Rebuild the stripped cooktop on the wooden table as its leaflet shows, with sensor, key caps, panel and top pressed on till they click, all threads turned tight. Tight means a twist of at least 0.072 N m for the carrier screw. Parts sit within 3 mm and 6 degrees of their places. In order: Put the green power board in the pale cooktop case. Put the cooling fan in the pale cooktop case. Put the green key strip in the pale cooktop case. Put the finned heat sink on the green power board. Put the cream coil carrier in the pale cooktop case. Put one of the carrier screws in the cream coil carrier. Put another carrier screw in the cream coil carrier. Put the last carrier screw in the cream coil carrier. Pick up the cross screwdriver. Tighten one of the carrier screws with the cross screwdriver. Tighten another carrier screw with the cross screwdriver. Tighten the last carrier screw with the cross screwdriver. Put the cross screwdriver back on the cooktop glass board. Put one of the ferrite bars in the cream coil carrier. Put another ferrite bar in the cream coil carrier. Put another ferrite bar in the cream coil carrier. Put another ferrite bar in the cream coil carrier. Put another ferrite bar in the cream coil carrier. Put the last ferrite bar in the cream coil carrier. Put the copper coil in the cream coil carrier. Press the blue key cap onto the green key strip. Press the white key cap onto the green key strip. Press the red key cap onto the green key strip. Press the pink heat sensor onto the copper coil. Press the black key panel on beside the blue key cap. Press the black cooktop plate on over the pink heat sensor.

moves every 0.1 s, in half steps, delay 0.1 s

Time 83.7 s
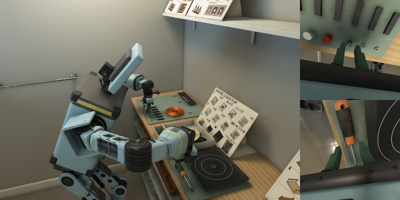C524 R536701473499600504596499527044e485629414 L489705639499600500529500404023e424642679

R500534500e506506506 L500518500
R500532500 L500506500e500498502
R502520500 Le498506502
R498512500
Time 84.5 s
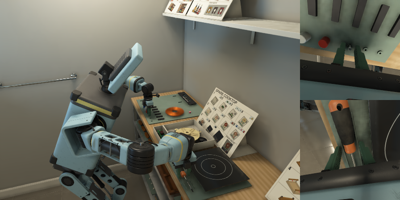C524 R536710474500600504596499527044e486632415 L489709639499600500529500404022e425642680

R500500500500500500460
R500500498500500500470
L500496500
L500474500
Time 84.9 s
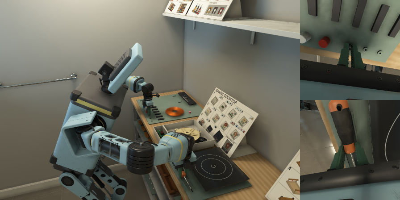C524 R536709474500600504596499527026e486632415 L489709639499600500529500404008e425642680

R500500500 L502450498
L509434488
L517430475
L535448452
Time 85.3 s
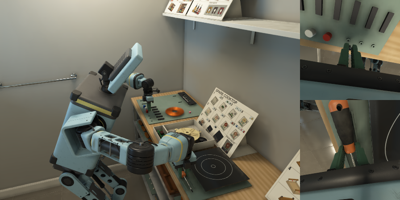C524 R535709474500600504596499527026e486632415 L490697637500600500529500404008e425642680

R500496500 L550470433
R502476500 L556490423e611490486
R502450500 L559498417e614488476
R500432504506500500500 L559500417e610486468
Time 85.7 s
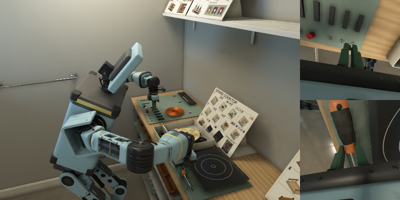C524 R536705474500600504596499527026e486631415 L501691623499600500528501404008e445640678

R495424510512502503500 L559502417
R491418522526504503500 L561498419
R486418531540506504500 L561500419
R484430531548508507500e460504464 L559500419
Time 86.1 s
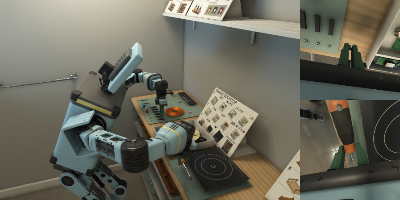C524 R534688477498598519597497525026e482626412 L515692604499600500529501404008e469638669

R482444529552508507500 L559500417
R483452525552508507500 L559500417
R483456521552508507500 L557502421e568496430
R485458517552510505500 L552510429e556496435
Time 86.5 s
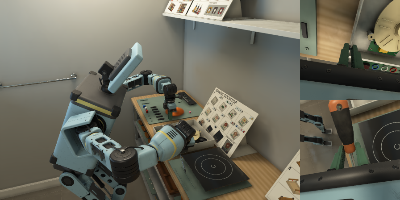C524 R530676483496584554598494517026e474630404 L528692586499600501529501404008e488637654

R483462513552510505500 L543520440
R483464509550508507500 L526530463
R484468505552508507500 L511534485
R482472503552508507500 L504524496
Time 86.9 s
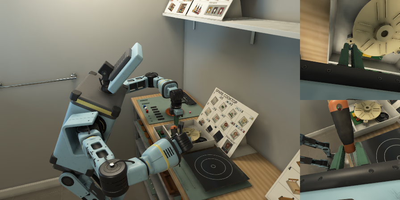C524 R526668485497556583599493508026e464637397 L536697575499600501529501404008e498638642

R482476501550508505500
R482480497550508505500
R482486495550508507500e467526488
R484492495544506507500
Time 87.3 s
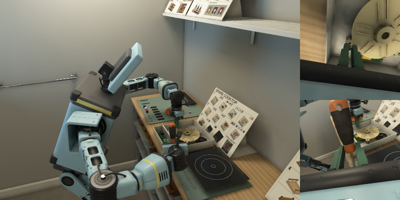C524 R522663485501521598600496500026e455645393 L536699575500600500529500404008e498640642

R488494497534504504500
R492498498518504503500
hold
hold
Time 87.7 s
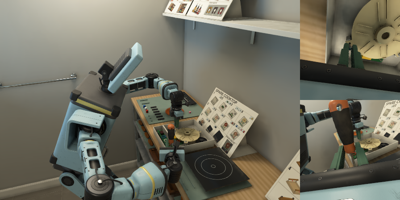C524 R520662484504501600600499496026e451649391 L536699575500600500529501404008e498640642

hold
hold
L500510500
L500518500500500502500
hold
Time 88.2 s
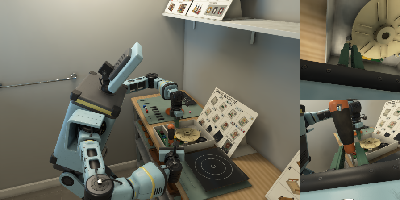C524 R520662484504501600600499496026e451649391 L536699575500600501529501404008e498640642

L500502500
hold
hold
L500508500
L500514500
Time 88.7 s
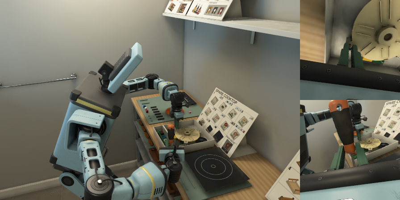C524 R520662484504501600600499496026e451649391 L536701575499600500529501404008e498641641

L500516500
L500514500
L500510500
hold
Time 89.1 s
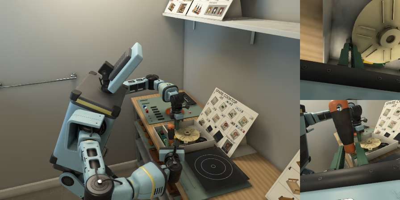C524 R520662484504501600600499496026e451649391 L536704575499600500529501404008e498642641

hold
L500504500498500502512
hold
hold
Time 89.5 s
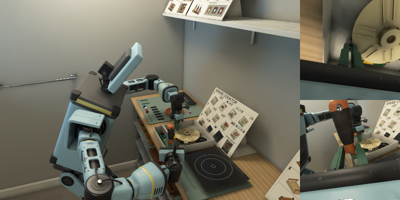C524 R520662484504501600600499496026e451649391 L536704575499600500529500404013e498643641

hold
L498500502
L498478502
L500452500500502500500
L496430492500512500500e502460494
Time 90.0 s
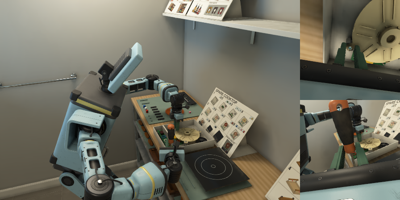C524 R520662484504501600600500496026e451649391 L536702575498600500529500404020e498642642

L493422480500524500500
R500500500 L490424465500540500500
L484436457500554500500
L483448453500560500500
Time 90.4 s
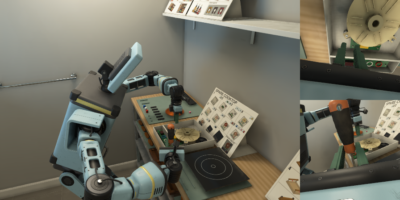C524 R520662484504501600600499496026e451649391 L535686571499600500511500401020e499634639

L483460451500560500500
L483466451500560500500
L483466451500562498500e514478463
L483464451500562498500
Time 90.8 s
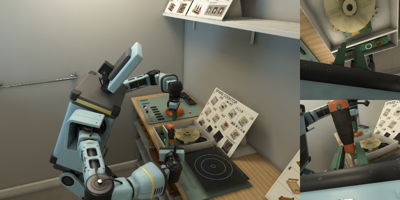C524 R520662484504501600600499496026e451649391 L531677560499600500464500407020e503630631

R500500504 L483464451500560500500
R501500524 L483466449500560500500
R501500550 L483466449500562500500
R502500570 L483466451500562500500
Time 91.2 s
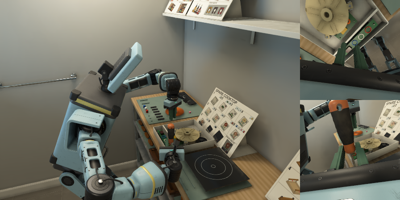C524 R520662487504501600600499496026e452649392 L527669549500600501426500433020e506626622

R503500582 L485466451500560500500
R503500586 L483466451500560500500e507480454
R503500584e554510529 L483466453498558500500e503478456
R502500570e548506529 L486472461498550500500e502474466
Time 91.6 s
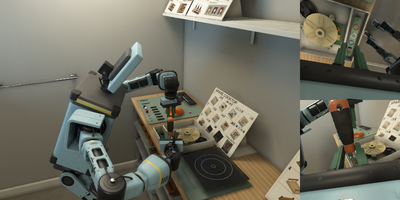C524 R521662504504501600600500496026e462652397 L523661538500600501403500474020e508623611

R501498554500500498500e537506524 L490478469500538500500e496468474
R500500530e519504513 L495488484500520500500e495478486
L498498494
hold
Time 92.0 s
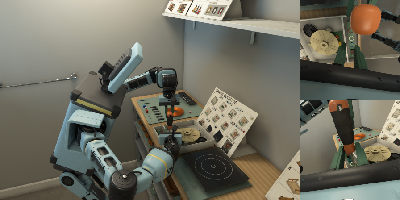C524 R521662516504500600600499496026e470653401 L521656531500600501400500503020e507617605

L500500500500500500500
hold
R500500500 L500500500500500500540
hold
hold
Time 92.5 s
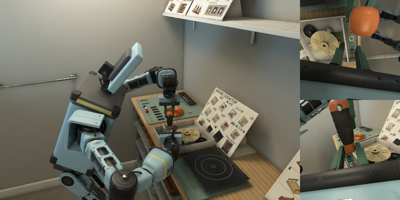C524 R521662516504500600600499496026e470653401 L521656531500600500400500503034e507617605

hold
hold
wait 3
R500500504
R501500520
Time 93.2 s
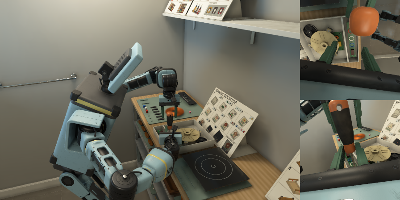C524 R521662516504500600600499496026e470653401 L521656531500600500400500503060e507617605

R502500536
R501500546
R503500548
R501500548
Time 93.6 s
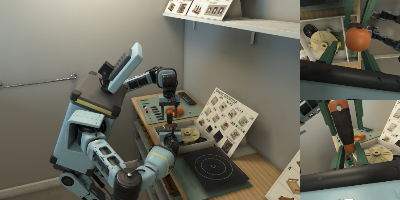C524 R522662523504500600600499496026e474655405 L521656531500600500400500503060e507617605

R502500540
R501500524
hold
hold
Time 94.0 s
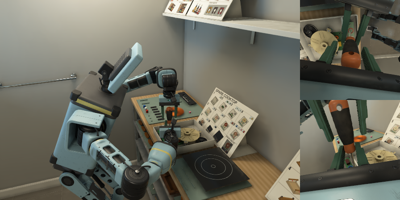C524 R522662532504500600600499496026e480656410 L521656531500600500400500503060e507617605

hold
L500504494498500498460
L503506488498500498460
L503504490500500500460
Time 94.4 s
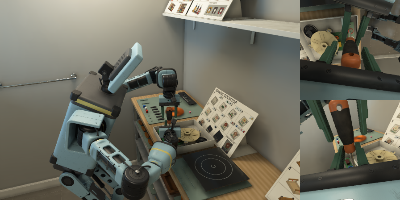C524 R522662532504500600600499496026e480656410 L521656531500600500400500503059e508617605

L500502496500500500460
L500502500500500500467
hold
L502500500
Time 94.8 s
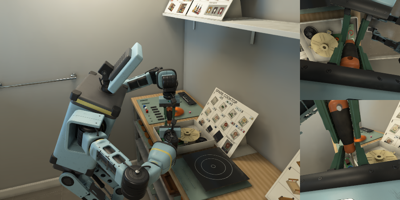C524 R522662532504500600600499496026e480656410 L521657529500600500400500503033e508618604

hold
R498498500500498500524
hold
hold
R502502500
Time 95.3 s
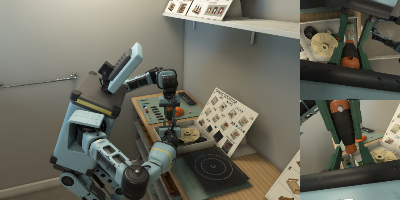C524 R522662532503500600600499497049e480656410 L522657529500600500400500503033e508618604

hold
R500500500
R500500496
R499500476
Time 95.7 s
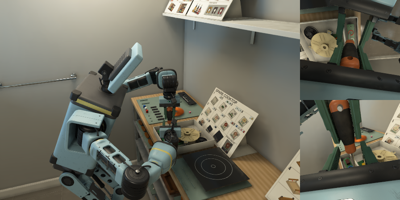C524 R522662532503500600600499497050e480656410 L522657529500600500400500503033e508618604

R499500452
R496500434e456486461
R494500426e450482459 L500500504500494500500
R496498422 L508500527500466500500
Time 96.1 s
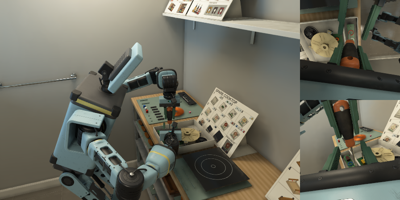C524 R522662522504500600600499496050e474655405 L522657529500600500400500503033e508618604

R498500422 L517500555500438500500
R498500424 L524498577500424500500
R496500424 L527500592500422500500e479494579
R496498422 L529500596500422500500e473492583
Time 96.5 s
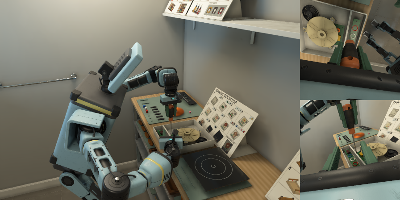C524 R521662505504501600600499496050e462652397 L525657540501600500407501464033e506617613

R496498424 L531498596500422500500e474498573
R498500432 L531500596500420502500e470502572
R499502448 L529502592500422502500e470502562
R500500472 L527506582500422500500e473500551
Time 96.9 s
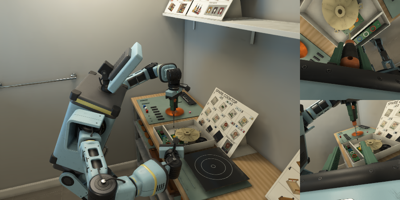C524 R520662488504501600600499496050e453650392 L531657561500600500444500417033e500617631

L520514563500424500500
R500500500 L512526535500422500500
L505534510500426502500
L500522498500454502500
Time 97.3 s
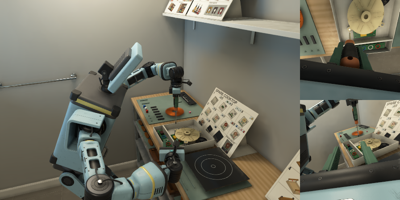C524 R520662484503501600600499497050e451649391 L536661575500600500501500400033e495618640

hold
L500500500
hold
hold
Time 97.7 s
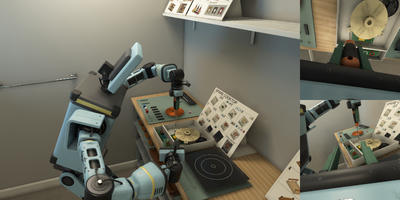C524 R520662484503501600600499497050e451649391 L536664575500600500521500402033e496619640

hold
L504516502500486500500
L506534504500472500500
L504532502500468500500
L502520500500476500500e500500500
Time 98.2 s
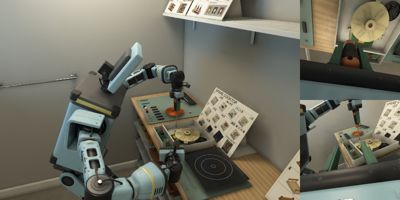C524 R520662484503501600600499497050e451649391 L537667575500600500531500405033e496621640

L500508500500526500500e500500500
L500506498500582500500e502508500
L500506498500606500500
L500504498500610500500
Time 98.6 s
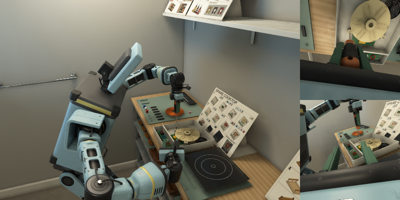C524 R520662484503501600600499497050e451649391 L537670575500600500512500401033e496622640

L500504498500610500500e504510498
L500504498500610500500
L498504498500612500500
L498504498502610498500e502508500
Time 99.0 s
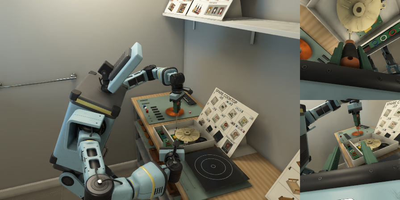C524 R520661484503501600600499497050e451649391 L537670575500600500434500425033e497624640

L498504500500610498500
L498504500500610500500
L498504502500608500500e502510500
L498504502502612498500
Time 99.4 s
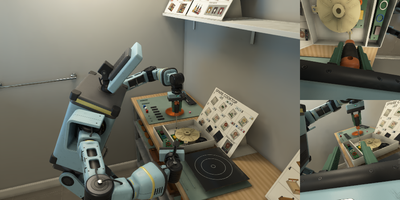C524 R520662484503501600600499497050e451649391 L536670574500600500400500498033e497627640

L498504502502610498500
L500504502500608500500e500506502
L500502504500608500500
L500502504500610498500
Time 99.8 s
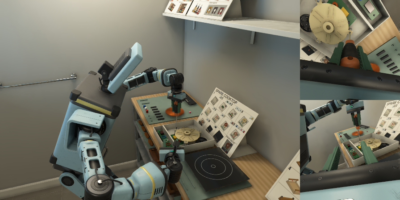C524 R520662484503501600600499497050e451649391 L536670575499600500432500573033e498628640

L500502504500612498500e500506502
L502502502500600498500
L502494502500546498500
L502486500500484498500
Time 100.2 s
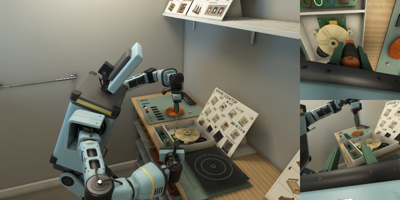C524 R520662484503501600600499497050e451649391 L535670575499600500506500600033e498630641

L502488498500434498500
L500494496500402500500e500488496
L500498498500388500500
L500500498500386500500e498488500
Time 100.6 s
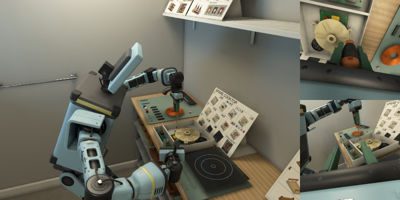C524 R520662484503501600600499497050e451649391 L536668575500600500466500594033e498628640

L502502498500388502500
L502498498500388502500e498488500
L502498498500388500500
L502498500500386500500
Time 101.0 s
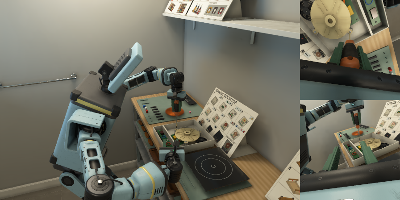C524 R520662484503501600600499497050e451649391 L536668575500600500406500535033e497626640

L504500500500384500500e500490500
L504500500500386500500
L502500502500386500500e494486502
L502500502498386500500
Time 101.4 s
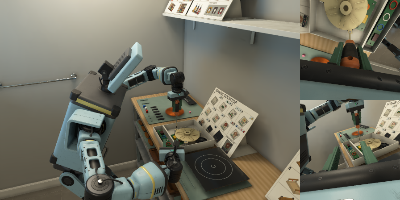C524 R520661484503501600600499497050e451649392 L537668575500600501413500451033e497624640

L500498502498386500500e494486504
L500498502500386500500
L500500504500388500500
L500500502500388500500e494484502
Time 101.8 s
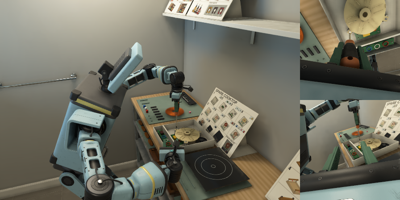C524 R520662484503501600600499497050e451649391 L537668575500600500482500402033e496621640

L500500502500386500500
L500498502498386500500
L498500502498386500500e494488504
L498500502500388500500
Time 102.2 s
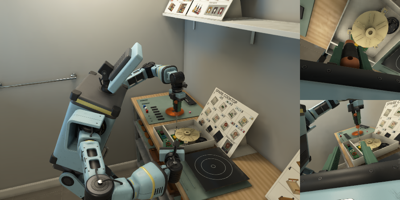C524 R520662484503501600600499497050e451649391 L537668576500600500564500423033e495619640

L498498502500388500500
L496500500500394500500e494484500
L498500500500436500500
L500498500500478500500
